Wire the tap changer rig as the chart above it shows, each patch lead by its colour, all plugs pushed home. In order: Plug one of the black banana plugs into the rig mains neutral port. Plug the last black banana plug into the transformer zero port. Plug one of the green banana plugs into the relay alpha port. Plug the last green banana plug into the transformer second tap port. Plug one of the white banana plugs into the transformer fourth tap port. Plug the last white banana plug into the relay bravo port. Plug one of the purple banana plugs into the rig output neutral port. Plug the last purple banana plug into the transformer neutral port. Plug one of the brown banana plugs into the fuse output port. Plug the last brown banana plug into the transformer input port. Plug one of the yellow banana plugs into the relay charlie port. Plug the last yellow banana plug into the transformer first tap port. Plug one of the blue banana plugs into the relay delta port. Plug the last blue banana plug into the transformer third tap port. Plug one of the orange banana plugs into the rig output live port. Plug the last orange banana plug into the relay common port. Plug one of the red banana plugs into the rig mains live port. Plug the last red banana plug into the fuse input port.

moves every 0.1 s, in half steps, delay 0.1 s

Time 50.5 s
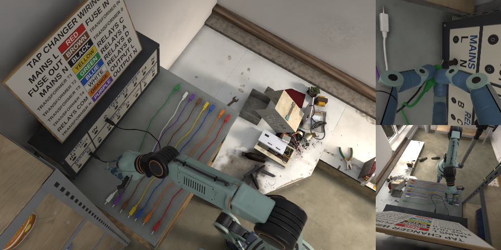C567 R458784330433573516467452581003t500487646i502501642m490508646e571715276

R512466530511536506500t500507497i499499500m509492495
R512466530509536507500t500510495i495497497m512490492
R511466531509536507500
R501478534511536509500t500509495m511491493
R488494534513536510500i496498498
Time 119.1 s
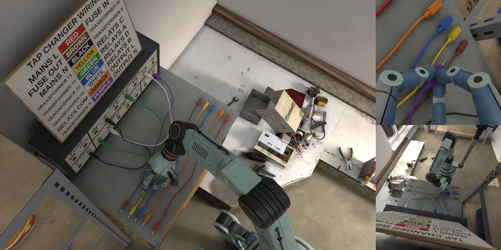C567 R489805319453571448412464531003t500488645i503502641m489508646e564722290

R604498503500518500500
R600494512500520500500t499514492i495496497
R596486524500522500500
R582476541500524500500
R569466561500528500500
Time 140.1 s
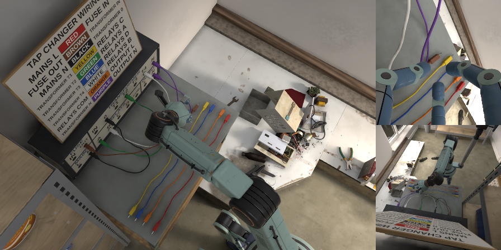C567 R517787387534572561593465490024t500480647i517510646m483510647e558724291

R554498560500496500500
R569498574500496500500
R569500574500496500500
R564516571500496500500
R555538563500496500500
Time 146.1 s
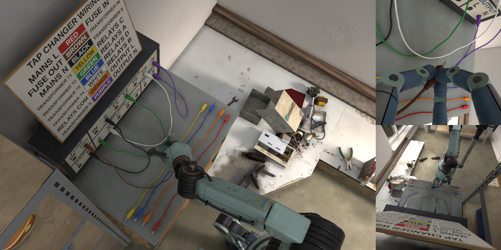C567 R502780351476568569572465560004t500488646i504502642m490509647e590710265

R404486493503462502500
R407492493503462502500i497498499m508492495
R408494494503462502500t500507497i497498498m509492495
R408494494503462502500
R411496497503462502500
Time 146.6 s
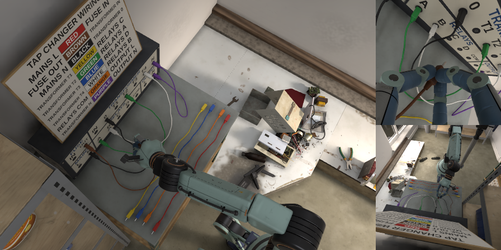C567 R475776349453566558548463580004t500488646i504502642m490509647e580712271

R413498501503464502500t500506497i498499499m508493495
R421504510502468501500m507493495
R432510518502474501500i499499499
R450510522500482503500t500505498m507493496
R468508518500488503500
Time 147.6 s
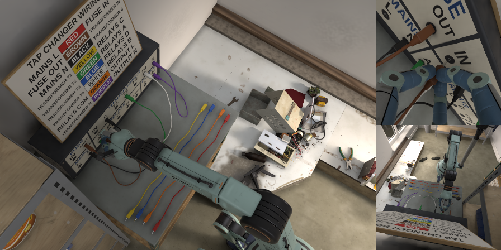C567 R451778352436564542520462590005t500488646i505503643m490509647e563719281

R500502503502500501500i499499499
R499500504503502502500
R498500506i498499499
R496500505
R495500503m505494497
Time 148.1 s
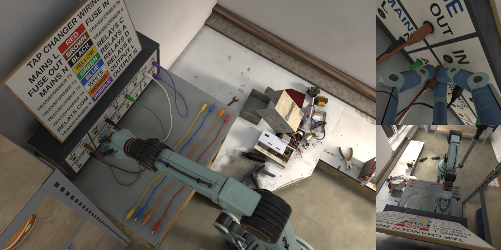C567 R450778353435563543522461590005t500488646i504502642m490509647e563719281

R493500502
R492500504
R491500505
hold
R499500502m505495497
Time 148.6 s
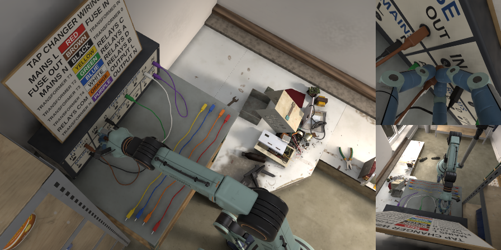C567 R448778354435563543522461590004t500487646i504502642m490509647e562720282

hold
hold
hold
R495500503498500499500t501507497i496498498m509493495
R489500507497500498500t501510495i493496495m512491492
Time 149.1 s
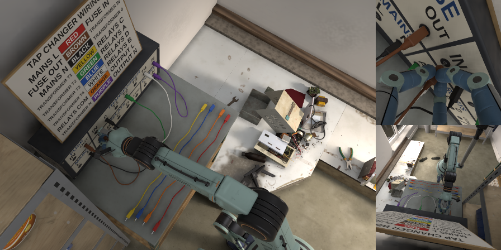C567 R448778354435563543522461590004t500487646i504502642m490509647e562720282

R485502509t501511494i491495494m515490491
R485504509t501512494i490494493m516490490
R485504509t501514493i489493492m519489488
R484504510t501514492m520488487
R488506509i492495494m518487488
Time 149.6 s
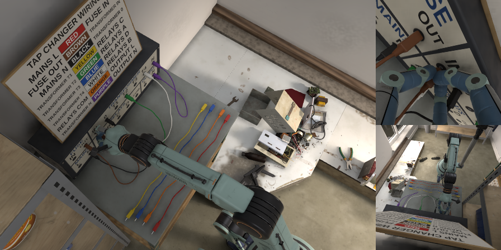C567 R446778356436564542521462590000t500488646i500500640m493510645e559722284

Ri493496496m514485489
R495506503t500514493
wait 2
R499504502t500509495i498499499m508488493
R500502500t500500499i508505504m498494498
R501502498t500494501i515509506m490499501
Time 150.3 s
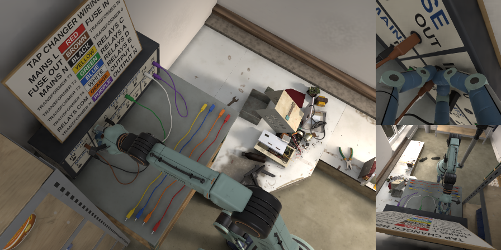C567 R445778356436564542521462590000t500489646i500500640m495511645e558722284

R505502497500500497500t500493501i515509506m489499501
R511502493497500495500t500493501m491501502
R515502491495498491500t500497500i508505503m493499501
R519504492494496488500m497499501
R519502492493496489500t500501500i502501501m499499500
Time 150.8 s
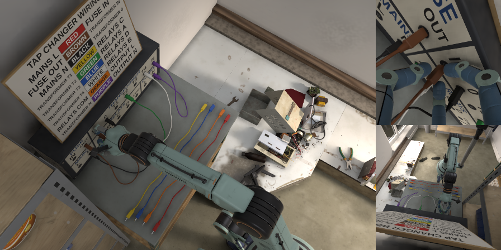C567 R448778355439568540518463591021t500481646i516509646m484510646e559722284

R512500494495498493500
Ri499500500m501500500
hold
hold
Rt500505500i495497500m504498500
hold
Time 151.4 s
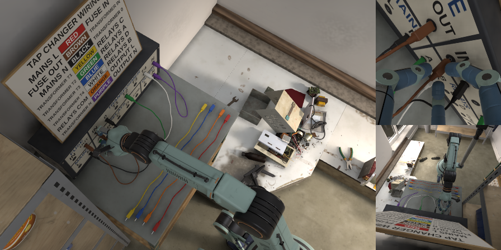C567 R450779354441572537516465592020t500482646i516509647m484509647e560721284

Rt500505500i495497500m504498500
Rt500504500i496498500m504497500
Rt500505498i493496497m506496497
Rt500505497i493495495m507496496
R497500500i494497496m506497496
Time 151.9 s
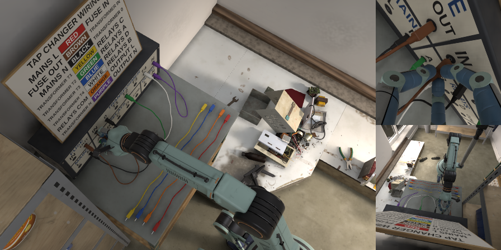C567 R450778354441572537516465592007t500488646i509506646m489506646e560721284

R493500502t500506498i495497497m506497497
R491502505i496498499
R488502509i497498499
R484504510i498499500
R483506512
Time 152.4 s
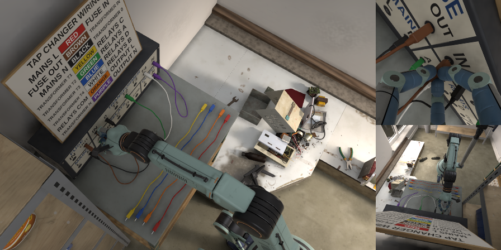C567 R449778354441572537516465592005t500488646i507504645m489505646e559722284

R485506509500500500500m507497497
Rt500506497i496498498
R488506509i497498498
hold
hold
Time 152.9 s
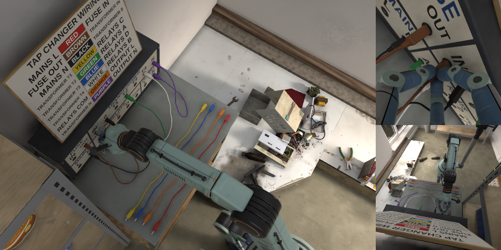C567 R448778355442572537516465592005t500487647i505503644m488504646e558723285

R495504503t500503499i499499500m505499499
R501502498t500501500i501500500m501500500
R502500497t500498500i502501500m498501500
R502500497t500499500i501501500m499500500
R507498495t500497500i503502501m497501500
R513494493t500499500i501501500m499500500
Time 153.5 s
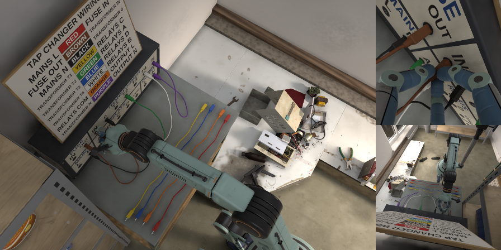C567 R449778354441572537516465592008t500486647i507504644m487506646e559722284

R521484486t500494500i508505501m495503500
R529472482500504500500i509505501m497503500
R539466477500514500500i508505502m497504500
R546464477500524500500i505503502
R555476495498530499500
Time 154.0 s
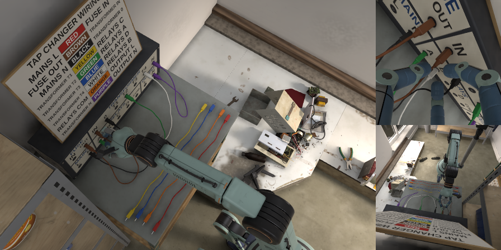C567 R456772350443572540520465591021t500480647i515509645m483509646e566718279

R565494518498534499500
R571506536500536500500
R575510544501536498500i501500500
R575512546500536497500
R577512548500538500500
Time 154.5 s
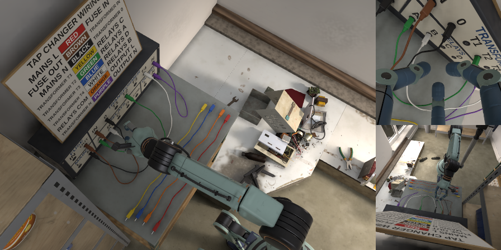C567 R474771356458572555547465581024t500480647i517510647m482510646e574714275

R575514546501538498500
R575514546501536498500
R576514549501536498500
R576514549500536500500
R574516548500538500500
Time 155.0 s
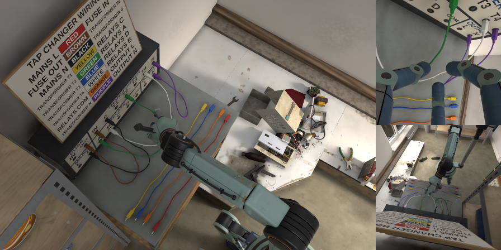C567 R496774369479572566572465560025t500480647i518510647m482510646e576713273

R574520545500538497500
R569524544500536497500
R565530543501536498500
R562536541500538500500
R560542540500536500500
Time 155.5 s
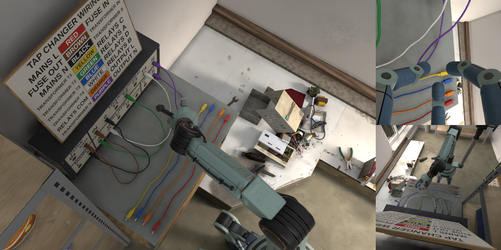C567 R517780382503572569588465532025t500480647i518510647m482510646e574714277

R556546536501534498500
R549546531501532498500
R542542528501530498500
R531534522500522500500
R519520512500512500500
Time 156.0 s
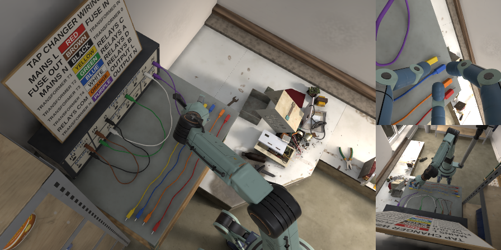C567 R532792391525572565594465503025t500480647i518510647m482510646e568718285

hold
hold
R498500499
R500504503500502500500
R506526518500514500500
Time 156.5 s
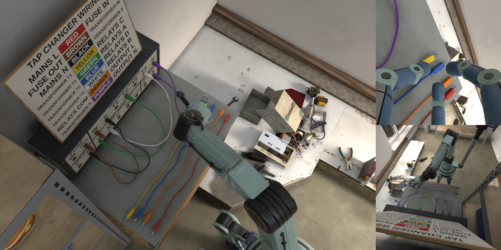C567 R534794392528572564594465498025t500480647i518510647m482510646e567719287

R511548534500526500500
R511554534500524500500
R510548523500516500500
R504540511500508500500
R502532504
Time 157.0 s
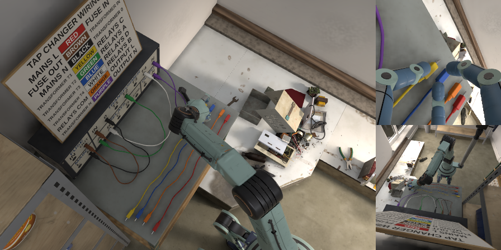C567 R537805399538572558592465482025t500480647i518510647m482510646e560726297

R500520500
R500510500
hold
Rt500497501
Rt500503501i495498500m503498501
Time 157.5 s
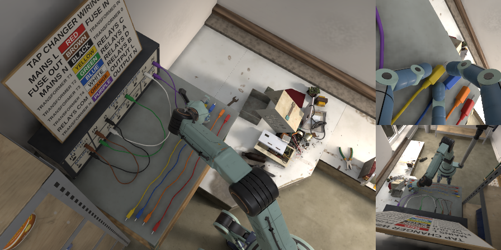C567 R537810399539572558592466481023t500482646i518510647m483511646e559728299

hold
Rt500504501i495498500
Rt500504501i495497500m504496500
Rt500502499i496498498m503497498
Rt500509495i488493493m512491493
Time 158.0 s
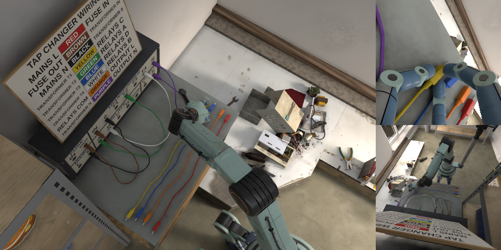C567 R537810399539572558592466481013t500487647i513508647m486509647e559728299

Rt500515492i482489488m519487488
Rt500514493i485491491m518488489
R500496500t500512494i489493494m516488490
R500490500t500513493i489493493m517488489
R498478499500502500500t500512494i491494494m516488490
